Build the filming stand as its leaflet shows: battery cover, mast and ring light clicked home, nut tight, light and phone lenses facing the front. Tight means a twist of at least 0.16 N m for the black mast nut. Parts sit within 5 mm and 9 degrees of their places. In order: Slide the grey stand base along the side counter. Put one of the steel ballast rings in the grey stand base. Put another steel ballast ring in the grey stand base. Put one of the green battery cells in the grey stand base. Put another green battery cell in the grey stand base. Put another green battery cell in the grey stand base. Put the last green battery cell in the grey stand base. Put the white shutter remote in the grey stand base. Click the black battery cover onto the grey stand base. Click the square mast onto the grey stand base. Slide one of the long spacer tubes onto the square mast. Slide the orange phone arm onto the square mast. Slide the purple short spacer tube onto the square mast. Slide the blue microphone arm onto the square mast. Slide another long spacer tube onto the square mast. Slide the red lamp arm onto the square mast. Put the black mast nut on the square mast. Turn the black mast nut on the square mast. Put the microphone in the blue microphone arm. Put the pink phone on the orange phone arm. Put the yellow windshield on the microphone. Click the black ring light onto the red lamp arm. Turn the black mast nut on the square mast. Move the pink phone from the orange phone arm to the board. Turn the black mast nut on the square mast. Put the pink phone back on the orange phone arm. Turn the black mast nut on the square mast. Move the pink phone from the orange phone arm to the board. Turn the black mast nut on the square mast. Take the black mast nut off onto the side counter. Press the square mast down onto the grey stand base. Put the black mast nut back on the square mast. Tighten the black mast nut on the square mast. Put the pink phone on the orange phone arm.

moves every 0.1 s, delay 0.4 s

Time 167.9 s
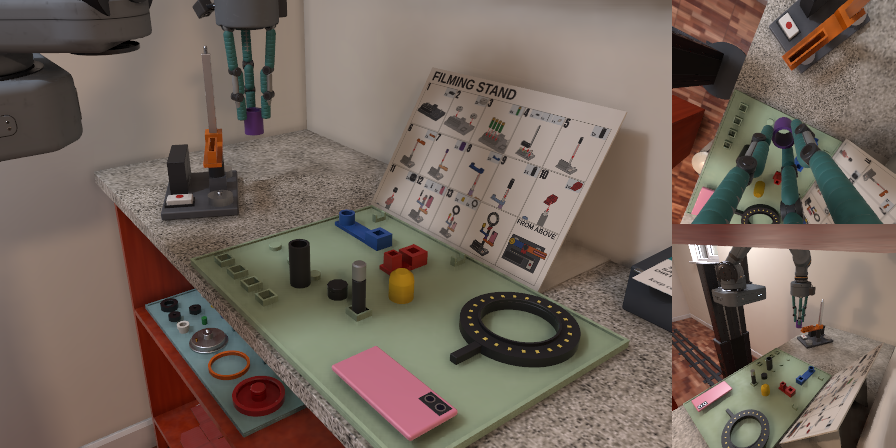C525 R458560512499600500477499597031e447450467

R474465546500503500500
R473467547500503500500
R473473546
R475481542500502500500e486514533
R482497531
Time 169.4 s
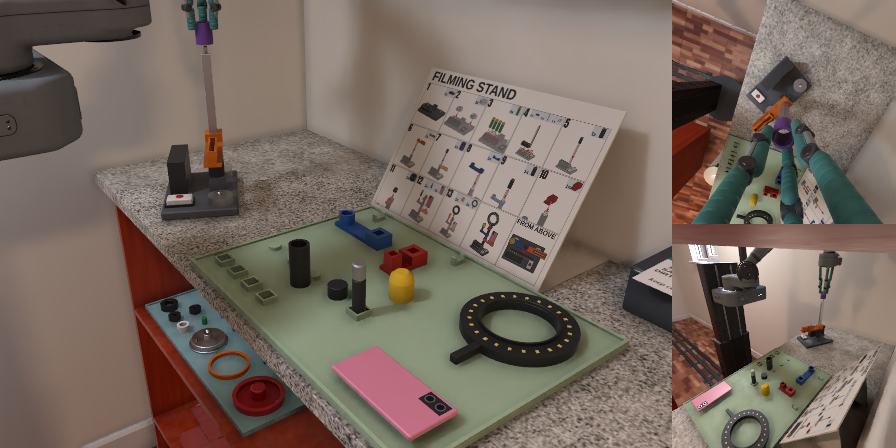C525 R435536551499600500484500599031e432455494

R500512500
R500513500
R500514500
R501520500
R500528500
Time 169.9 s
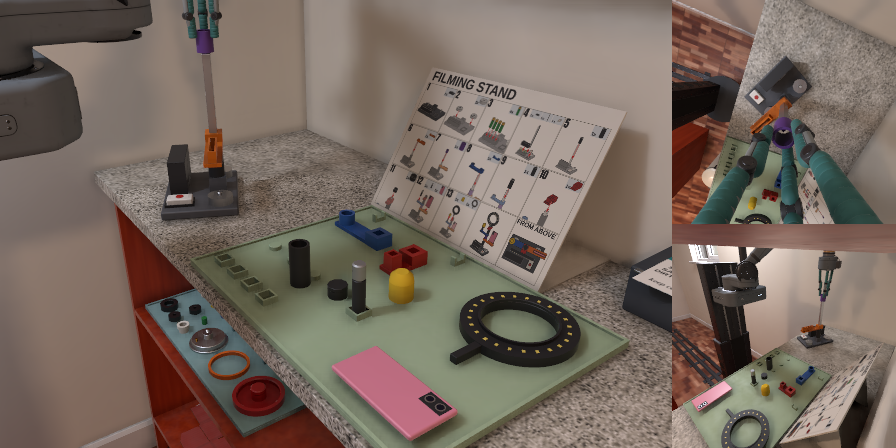C525 R435541552499600500484499599031e432456494

R500536500
R500540500
R500542501
R500541500
R500538500
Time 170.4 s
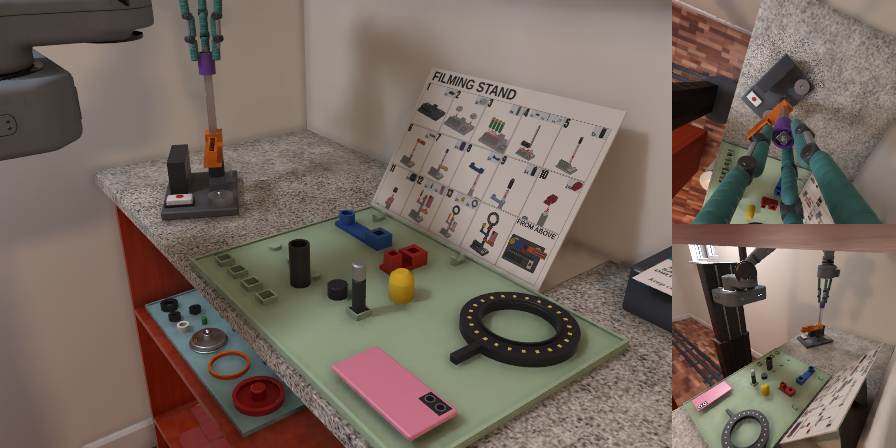C525 R435555551499600500484500599031e433460497

R500532500
R500524500
R500516500
R500508500
hold
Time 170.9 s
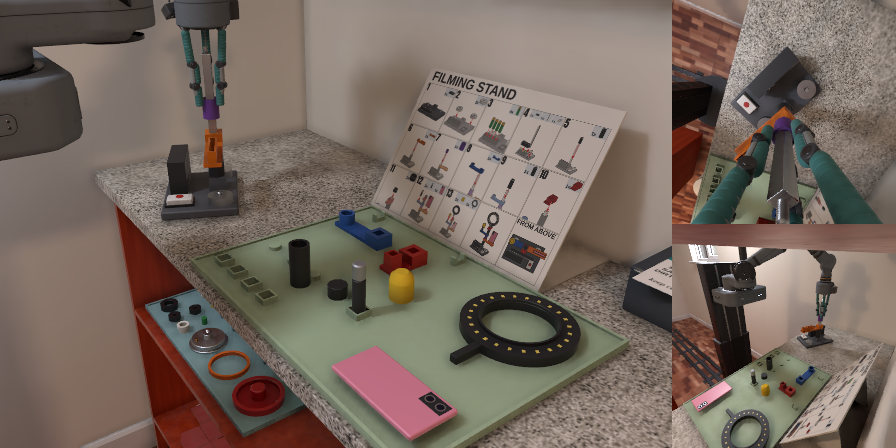C525 R435576552499600500484500599031e434470502

hold
R500501500500500501525
hold
hold
hold
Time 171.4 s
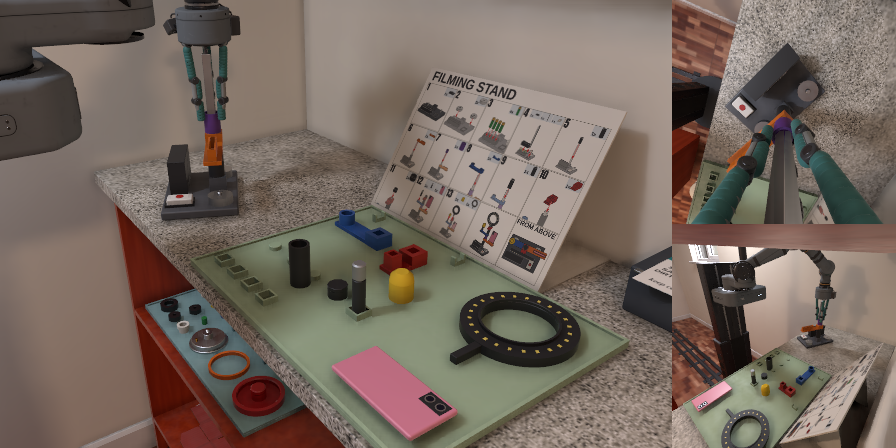C525 R435580552499600501484499599031e434472503

hold
hold
R507499497
R519497493
R530495489
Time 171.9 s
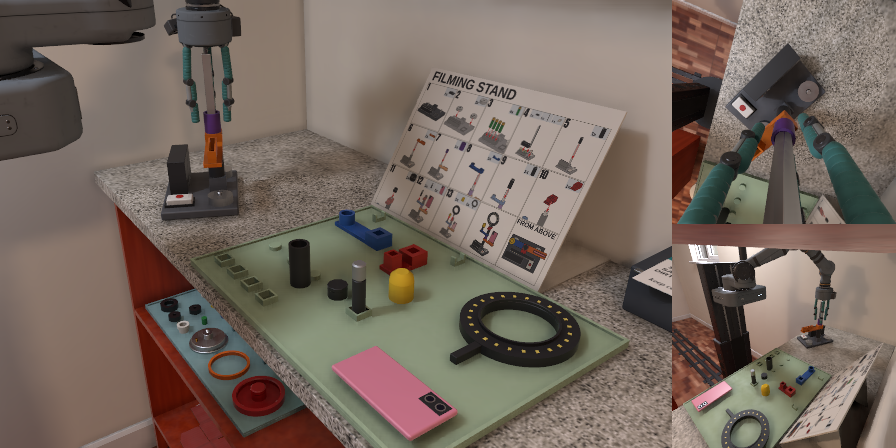C525 R435580552498600501484499599056e434473503

R536494486
R541495481499502500497
R547495476499505500500
R550497469500507499500
R551500462500510499500
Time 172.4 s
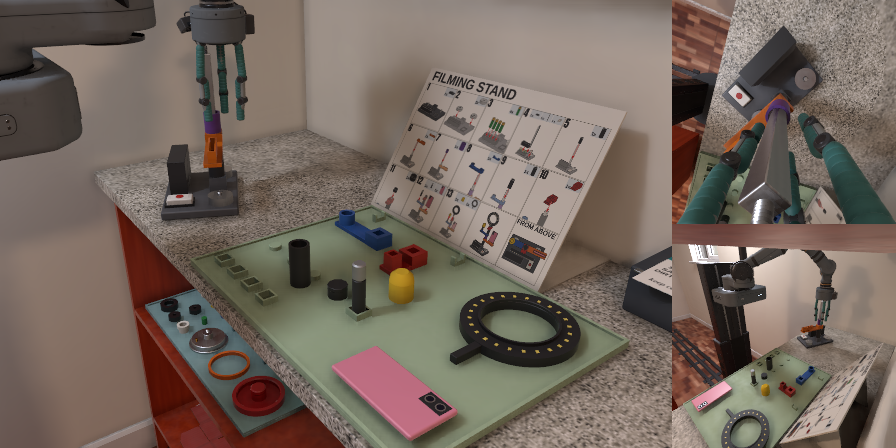C525 R446578548498600501484499599056e441471499

R548503458500512500500
R544507455499513500500e527500469
R541512453499513499500
R539515452499513499500
R539519453500514500500
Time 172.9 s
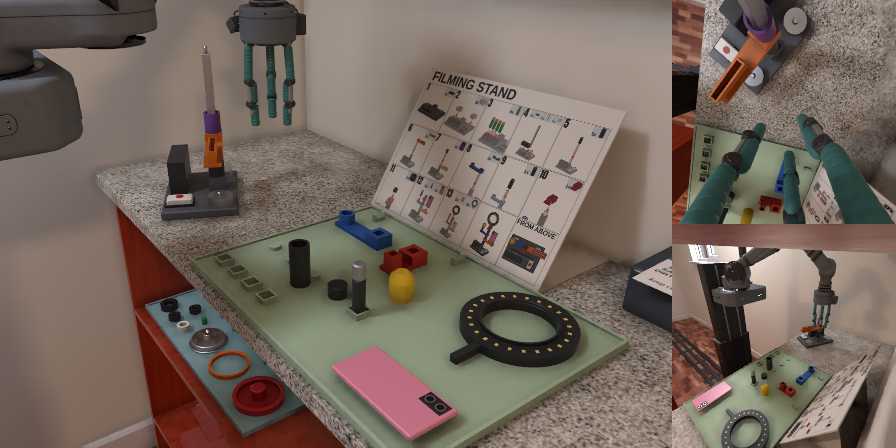C525 R472577530498600501500499600053e456467486

R540523456500514500500
R541527460500513500500
R543532466499512499500
R541536474499511499500
R537539484500509499500
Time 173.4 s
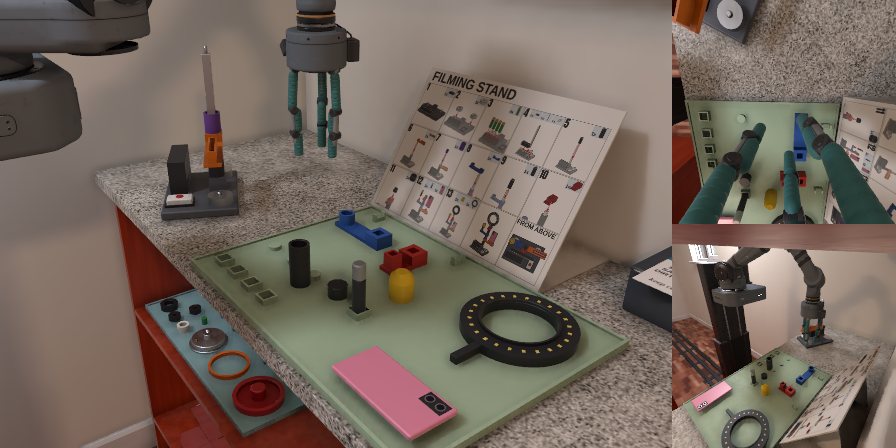C525 R494587505499600501525500597053e471471471

R528537491500505499500
R515531497500502499500
R505520501
R501508502
hold
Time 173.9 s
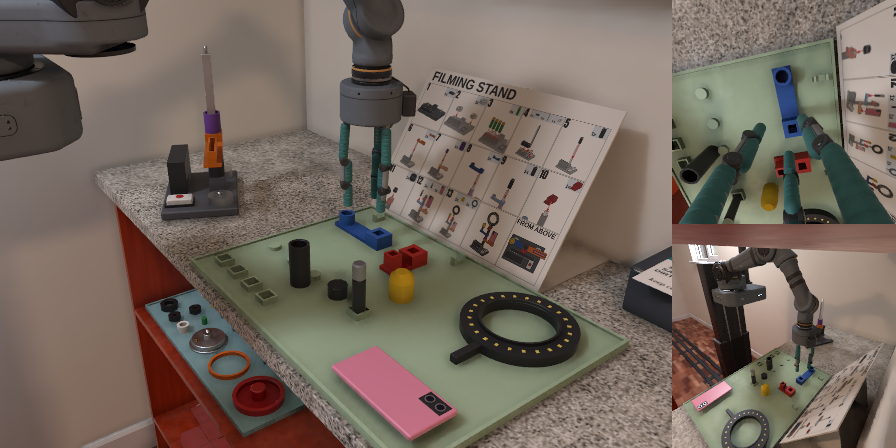C525 R514606492498600500542501591053e486487467

hold
hold
R500504500
R500509500
R500515500
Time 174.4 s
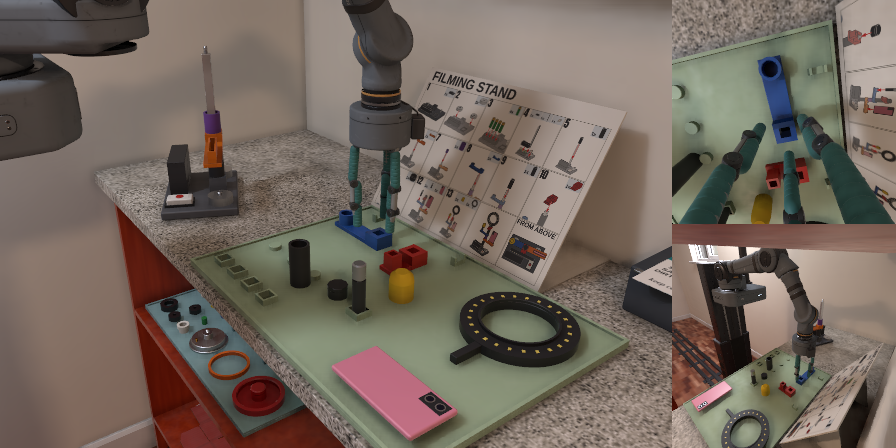C525 R515611492499600500542500591053e488492468

R500518500
R500515500
R500509501
R500504500
R500501500
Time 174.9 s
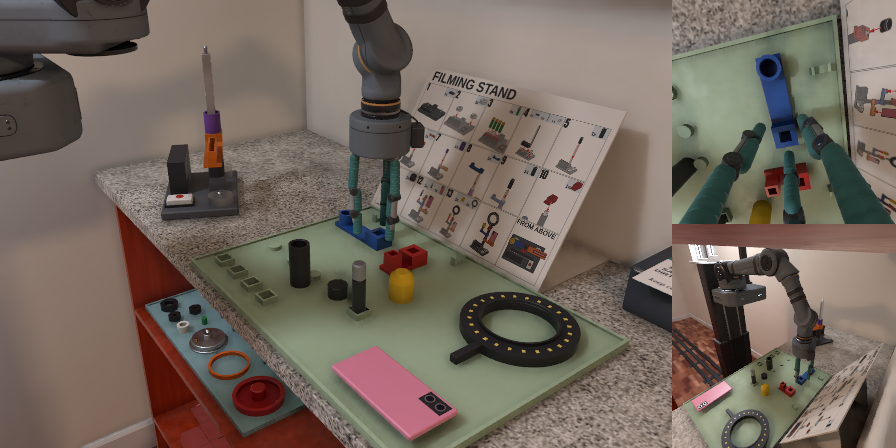C525 R515617492499600500542500591053e489497469

hold
R500500500500500499479
hold
hold
R500500500
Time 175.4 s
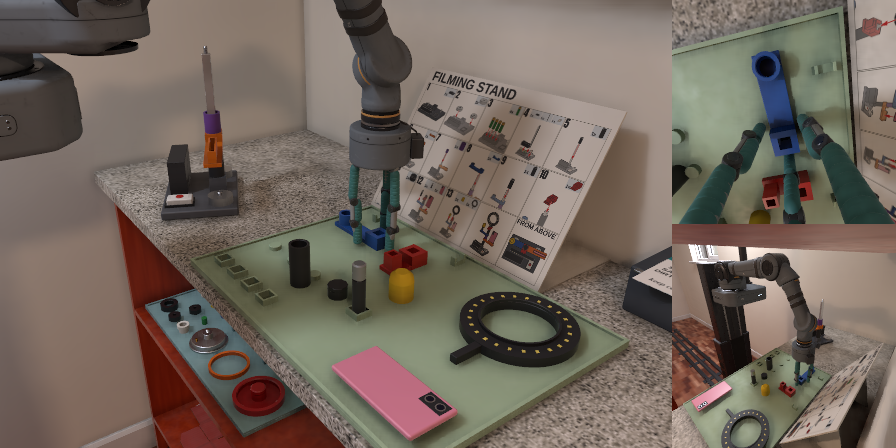C525 R516619492499600500542500591053e489499469

hold
hold
hold
hold
hold
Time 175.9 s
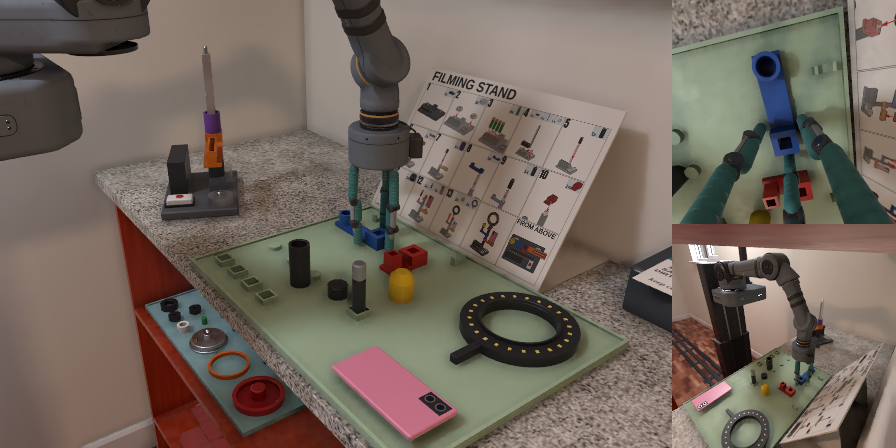C525 R516619492500600500542500591042e489499469

hold
hold
R500496500
R500491500
R500485500
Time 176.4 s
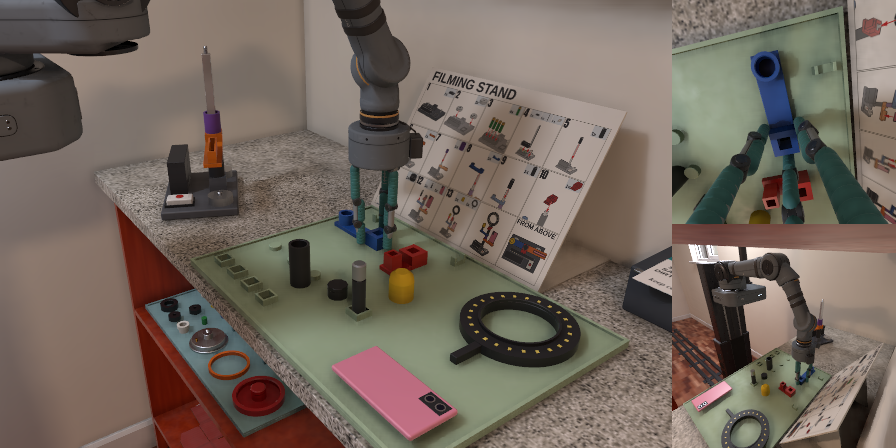C525 R516619492500600500542500591041e489499469

R500482499
R500483500
R500488500500500501500
R500494500
hold
hold
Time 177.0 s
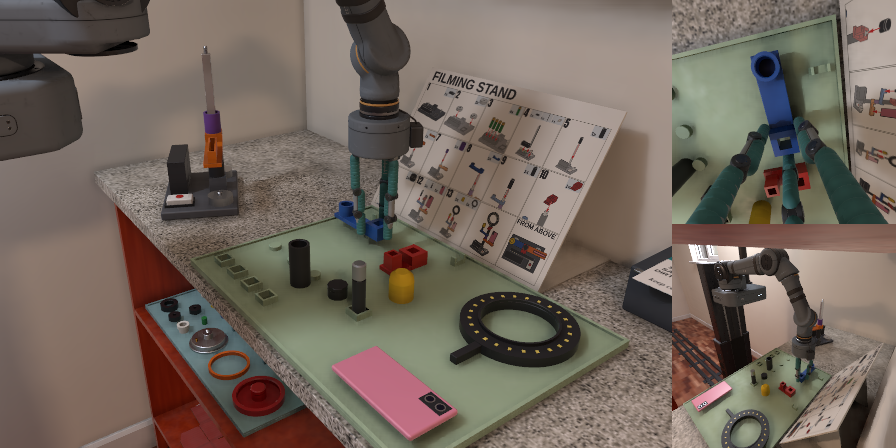C525 R516613492501600500542499591041e488492468

hold
R498486501e495491495
R494471504500501500500
R486458509500503500500
R478452516500504500500
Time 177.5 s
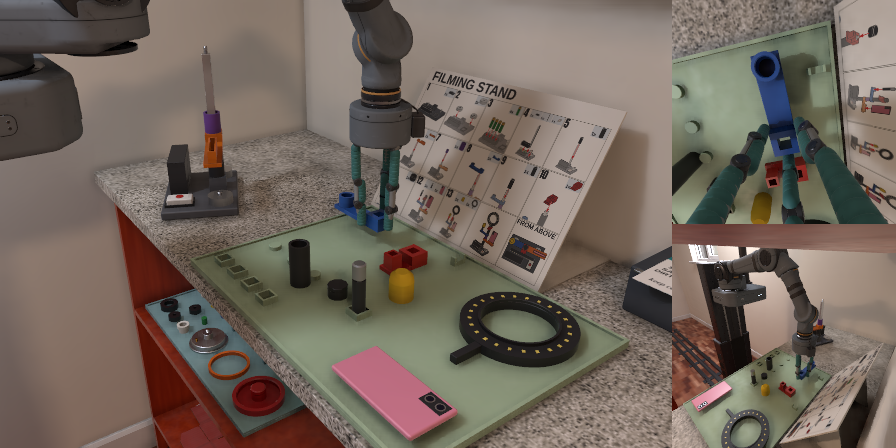C525 R516610492500600500542500591041e488491468

R471451523499505500500
R466454526499506501500
R462457528499507501500
R461459529500507501500
R459462530500508501500
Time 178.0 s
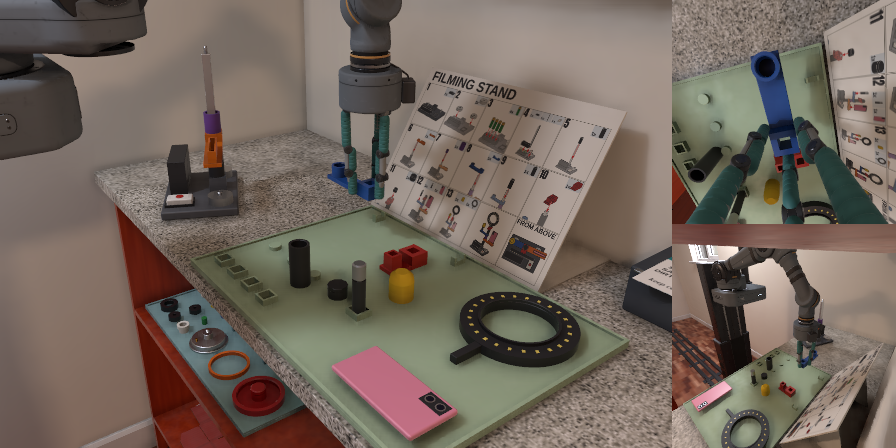C525 R507589498501600501547499588041e478474467

R458464531500508501500
R458465533499508501500
R457466533499508501500
R457467533500508500500
R456468533500508500500
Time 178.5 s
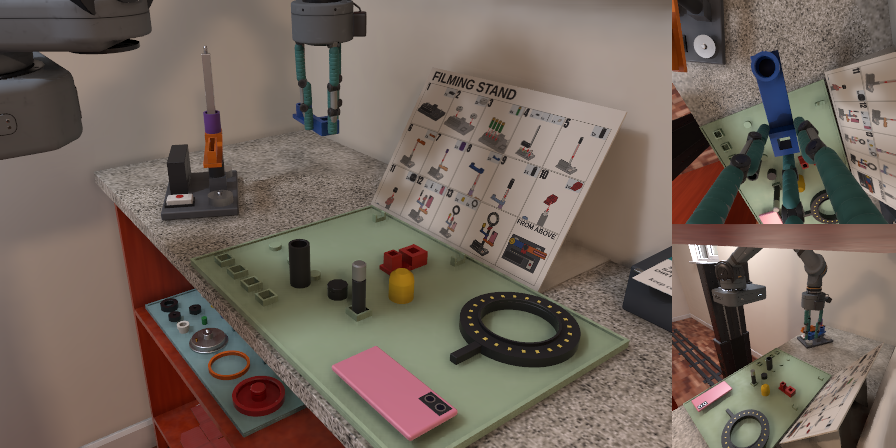C525 R488569512500600501558499581041e461459472

R456470533500507500500
R455472534500507500500e475498517
R455473535500506500500e476502519
R454476534500506500500e475502522
R455483533500505501500
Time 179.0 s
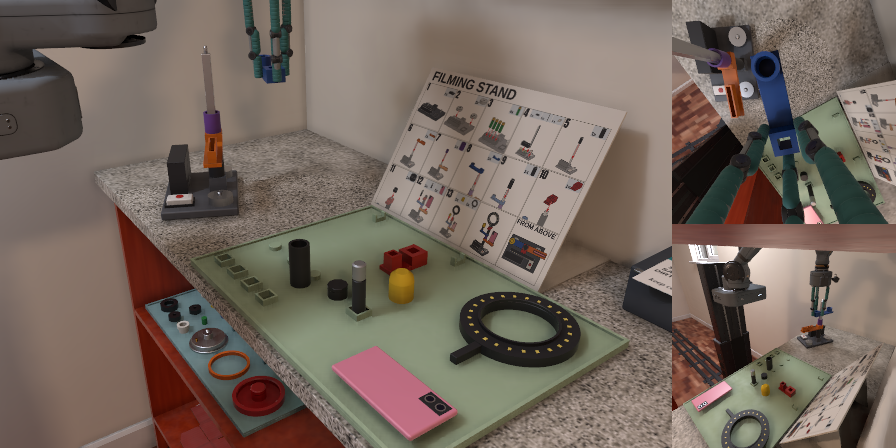C525 R465551530500600500570500572041e446453480

R459491531500504500500
R472503522
R485513511
R496511503
R500504499501500501500
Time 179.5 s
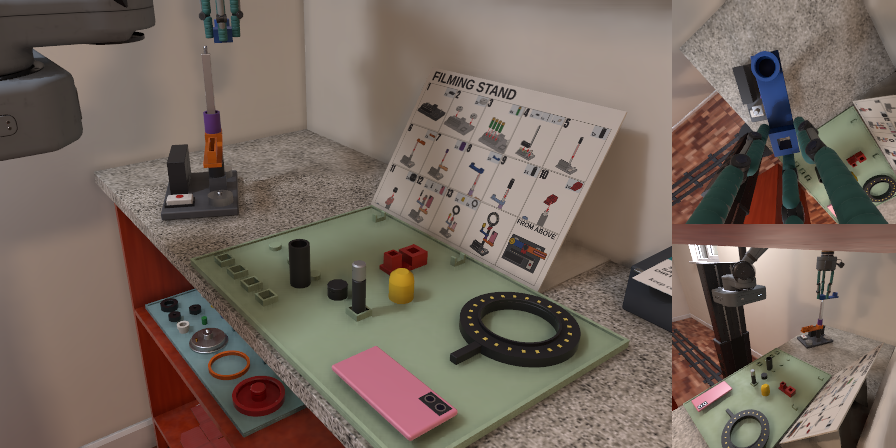C525 R440539548500600500577500564041e433454492

hold
hold
R500505501
R501510501
R501513501
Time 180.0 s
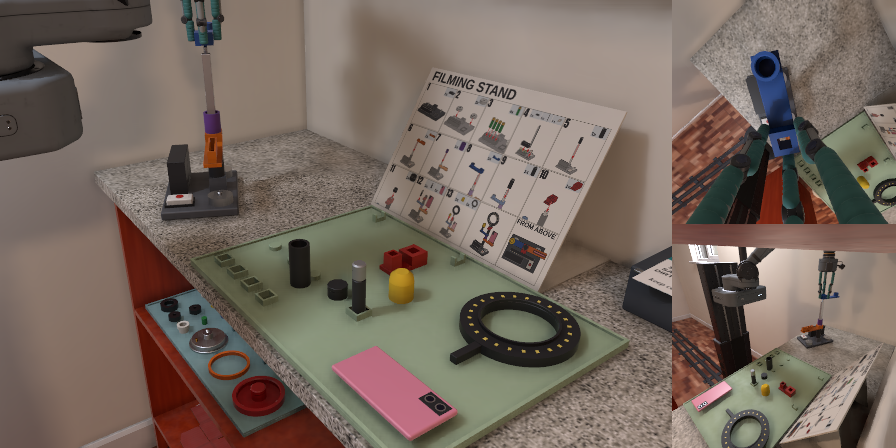C525 R435542552500600500578500563041e431456495

R501513500501499500500
R500512500
R500513499
R500519500
R500527501
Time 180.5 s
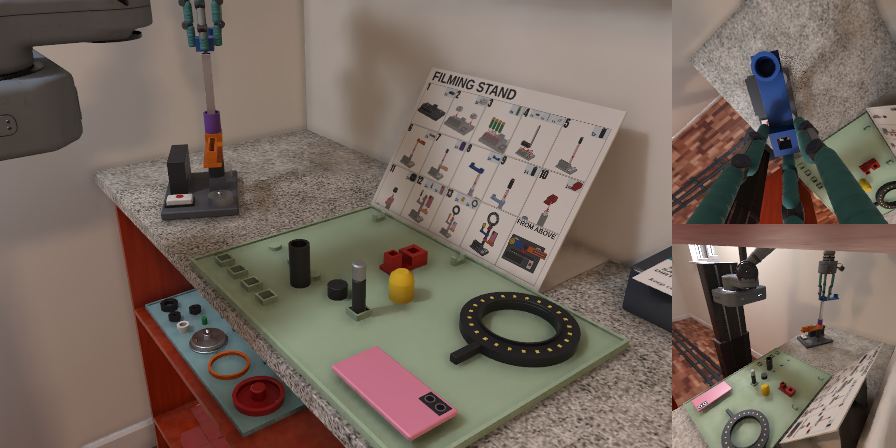C525 R435546553501600500578500563041e432458496

R500535501
R500539500
R500537500
R500532501
R500523500
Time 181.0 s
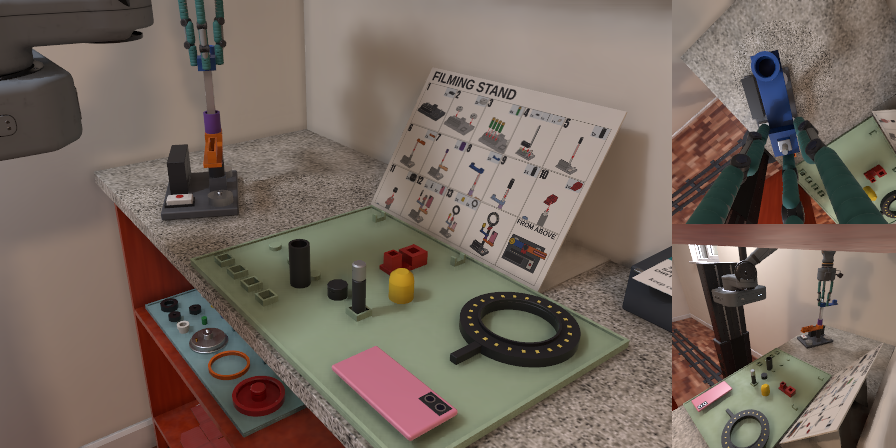C525 R435558553501600500577499563041e432463499

R500515500
R500507500
hold
hold
R500501501500500500512
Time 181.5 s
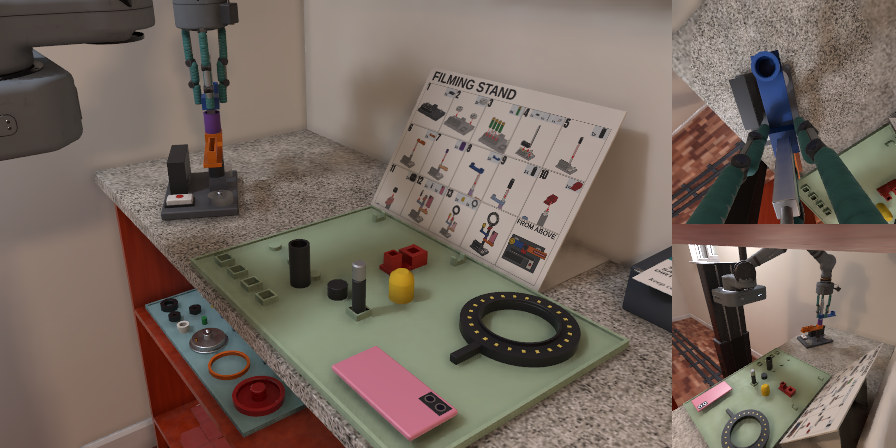C525 R435575553501600501577499563041e433470503

hold
hold
hold
R501498492
R503496480
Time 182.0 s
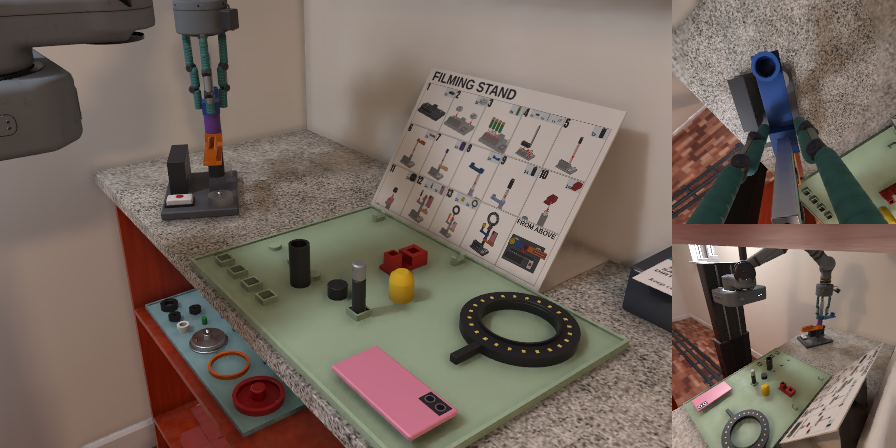C525 R435576553501600501577499563046e433470503

R505494469
R507494463
R510495456499500500492
R514497449499499500500
R519500444499497501500
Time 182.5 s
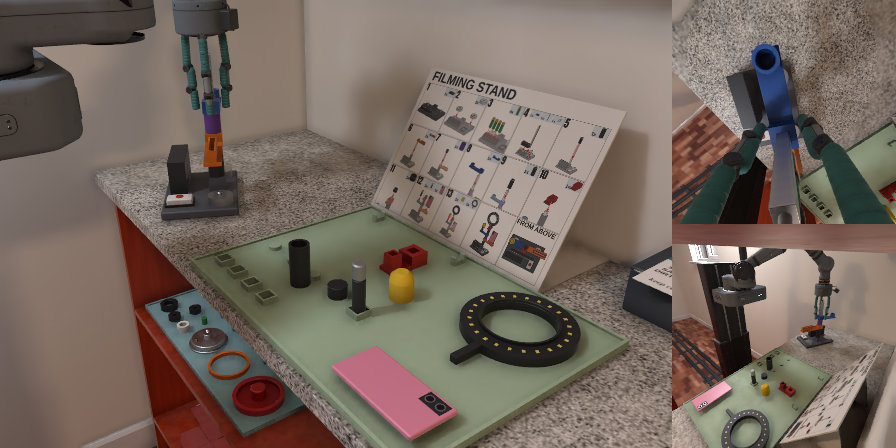C525 R435575547501600501577499563053e434466497

R524503441499496501500e516487458
R528505442499496501500
R531508444499495501500
R532510446499495500500
R533512447499495500500
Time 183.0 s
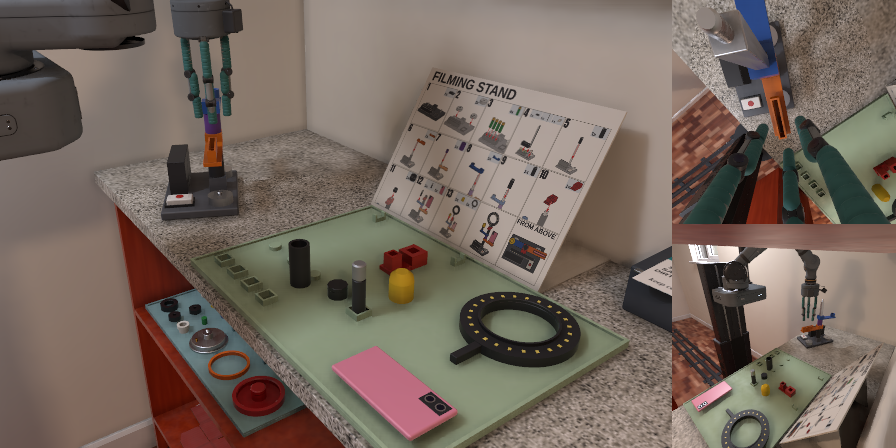C525 R445574518501600501575498566045e440457477

R534514448499494500500
R535516448499495500500
R535518449499495500500
R535521451499495500500
R533525455499496500500
